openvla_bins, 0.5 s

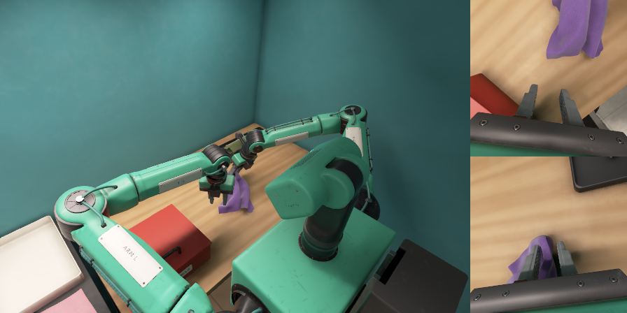R -2 68 1224, -41 61 68, 71 -26 66, 28. L -59 156 972, 0 71 70, 99 10 -11, 36. Base. Camera 841, 3 -79 -61

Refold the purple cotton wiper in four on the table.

129 103 112 123 130 123 71 130 127 149 128 151 147 83 128 128 128
